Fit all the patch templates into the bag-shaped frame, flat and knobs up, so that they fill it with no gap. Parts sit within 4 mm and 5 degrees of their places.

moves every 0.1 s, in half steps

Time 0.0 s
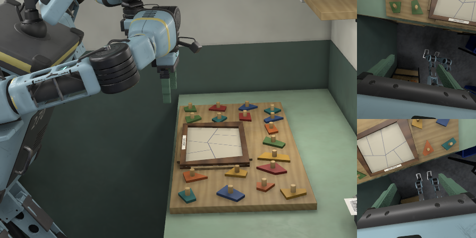C521 R486636649501600500488500401110e458594578 L457632735499600500488500401110e398580785

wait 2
L502502502
L504502506498498500500
L508504510496496498500
L513506514494496498500
L515508517494496498500
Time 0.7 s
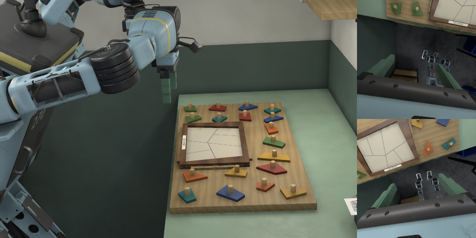C521 R486636649501600500488500401110e458594578 L459633737500600497490497401110e398582786

L517510519494494496500
L519512521492492496500
L521516525492492496500
L523522527492494496500e494530510
L525526527490494498500e498532510
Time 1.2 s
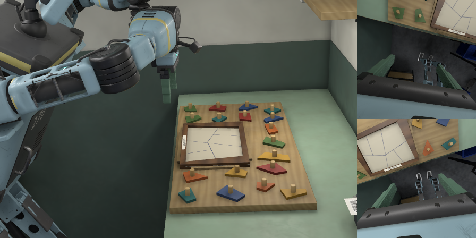C521 R486636649501600500488500401110e458594578 L464637743503599490496490401110e396589788

L527528529490492498500e502536510
L529532529492492498500e506540510
L531538527492494498500e508542510
L531542527492496498500e510542508
L531544525494498498500e512540506
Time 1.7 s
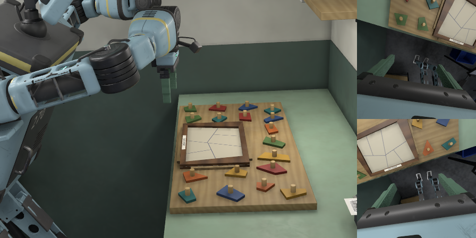C521 R486636649501600500488500401110e458594578 L472646751505598481501481402110e398600791

L533548521494498498500e518540503
L533550519496498500500e520538503
L533552517498500500500e526534501
L533552515500502500500e530530501
L533552513502504502500e532526497
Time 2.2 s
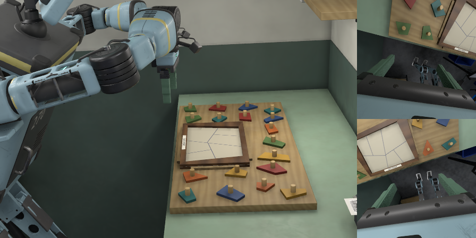C521 R486636649501600500488500401110e458594578 L481660755505597478501478403110e404610791

L532548511504504502500e534522495
L530548511506504502500e534520495
L530544511506506502500e532518495
L528540511508506502500
L528536511510506500500e532512493
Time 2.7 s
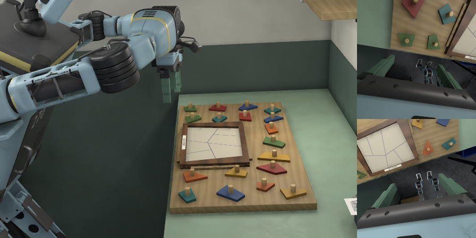C521 R486636649501600500488500401110e458593578 L489673758502598483497483402110e413616789

L525532513510506500500e530504493
L525524515510506500500
L521522515512506502500e528500493
L519518513512506502500e526488493
L519512513510504500500e518486495
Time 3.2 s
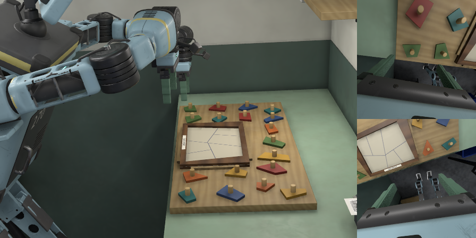C521 R486637649500600500488500401110e458594578 L496680762500600493491493401110e421616787

L513510514508504500500e514492495
L511510514508504500500e514496495
L510506510506502500500
L506504508504500500500
L502502506504500502500
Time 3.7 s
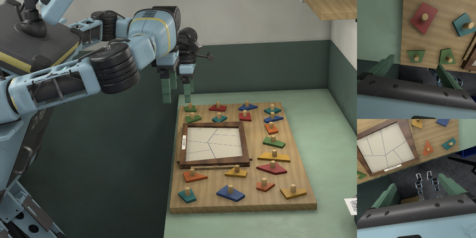C521 R486636649501600500488500401110e458594578 L499682765500600499488499401110e424614786

hold
hold
L502508498500500500460
L502518498500500500460
L502532498500500500460
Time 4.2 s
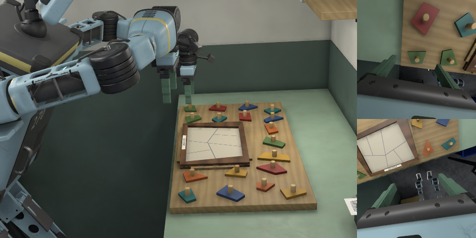C521 R486636649501600500488500401110e458594578 L499683765500600500488500401102e425615785

L502538500500500500460
L502536500500500498460
L500528500500500498464
L500516500
L502504500500500500474
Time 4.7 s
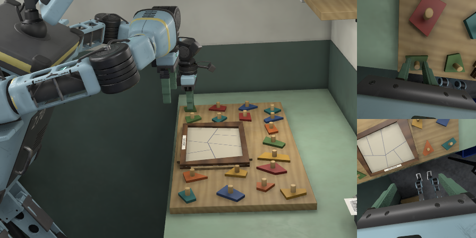C521 R486636649501600500488500401110e458594578 L499692765500600500488500401030e426616785

hold
L500500500
hold
L500498500500500500493
L500488500500500500493
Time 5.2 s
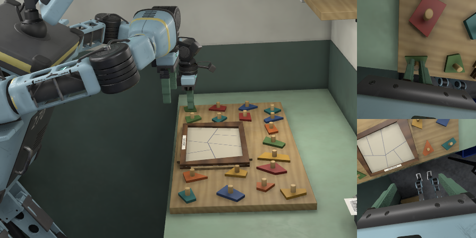C521 R486636649501600500488500401110e458594578 L499692765500600500488500401013e426616785

L500472498500502500494
L504454488500508500500
L509444476500520500500
L524454445500542500500e533484485
L537472419500562500500e557484472
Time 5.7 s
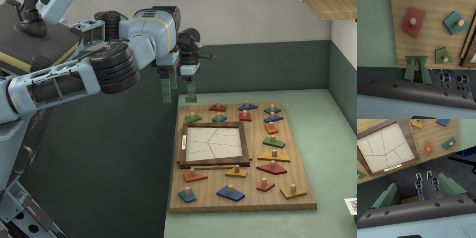C521 R486636649501600500488500401110e458594578 L502680759500600500471500404013e429614784

L546486400502576500500
L548496392502584500500
L550498386500586500500
L550500386500586500500e578496435
L550500386500586498500e571494431
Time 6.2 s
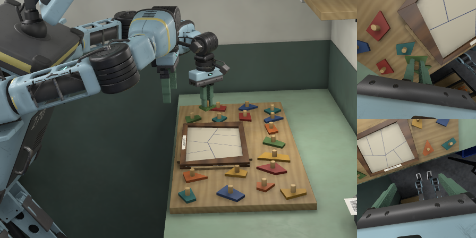C521 R486636649501600500488500401110e458594578 L515679730499600500412499452013e449612770

L550500388500586498500e567498425
L550500388500588498500e569504415
L550498388500586498500e563504410
L546504396500580498500e553506410
L541510410500570498500e541506416
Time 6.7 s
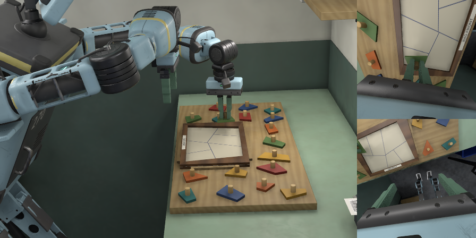C521 R486636649500600500488500401110e458594578 L527679702499600500403499523013e467613746

L528522439500548498500
L515528467500526498500
L506526490500510498500
L502518498
L500512500500500500500
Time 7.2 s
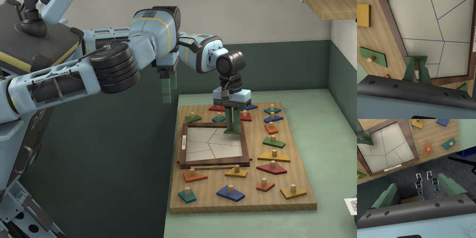C521 R486636649501600500488500401110e458594578 L532685690500600500415500552013e471616737

L500506500
hold
hold
hold
L496500498
L492502494
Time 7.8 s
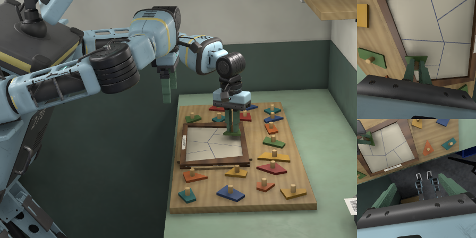C521 R486636649501600500488500401110e458594578 L531686690500600500415500552013e471617737

L494506496
L498510500
L500514500
L500514500
L502512500
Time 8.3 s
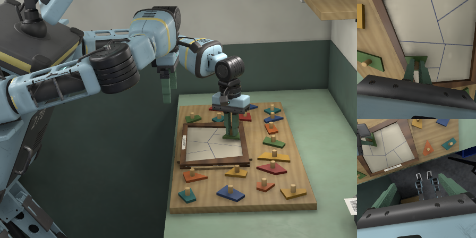C521 R486636649501600500488500401110e458594578 L531689689500600500415500552013e471618737

L502510500
hold
L500502500500500500510
L500502500500500500508
hold
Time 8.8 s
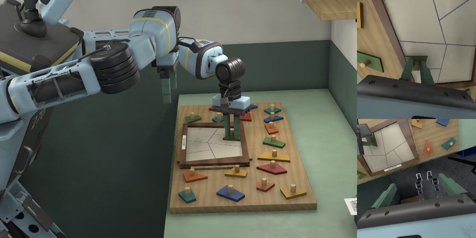C521 R486636649501600500488500401110e458594578 L531690689500600500415500552021e471619736

hold
L500498500
L500488500
L500472500
L500454500
L500446500500500500509
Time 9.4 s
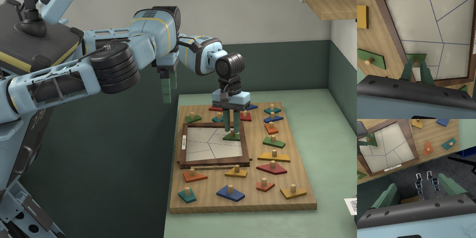C521 R486636649500600500488500401110e458594578 L531685689500600500415500552021e471616737

L500456500
L498474500
L500488498
hold
hold
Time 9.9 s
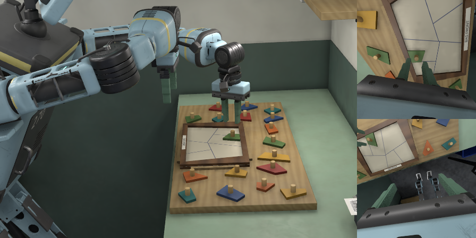C521 R486636649501600500488500401110e458594578 L531678689500600500415500552030e471614738

hold
hold
R496500496 L498500508500496500500e498492506
R488500490 L497500522500486500500
R473500479 L496500550500466500500
R461498469500500500460 L495500578500446500500
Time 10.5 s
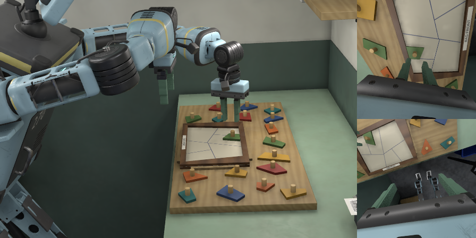C521 R483636647501600500488500401110e458594575 L531678695500600500409500541030e469613742

R459500468500500500460 L490500602498430500500
R463500471500500500460 L488500617498420500500e461498572
R473500481500500502460 L489500621498416502500e458494566
R488500490500500502460 L491500620498416502500e460498558
R498500496498500500471 L489502621500416502500e460498552
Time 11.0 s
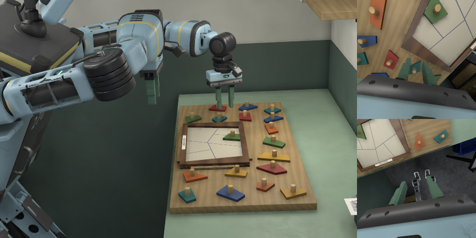C521 R475636640501600501488501401044e457594566 L528678725500600499405500469030e459612760

L489502621500416502500
R500500500500500500500 L491504620500416500500
L488510617500418502500
R500500500 L492514600500430500500
L493520580500446500500
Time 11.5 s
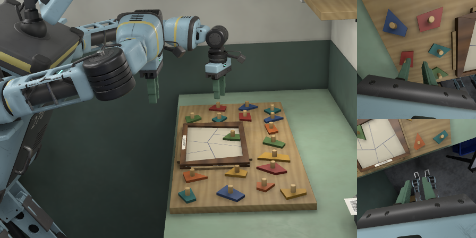C521 R475636640501600500488500401030e456593566 L525680757500600500453500412030e449614770

L496520548500466500500
L499516520500484500500
L500508506
hold
hold
hold
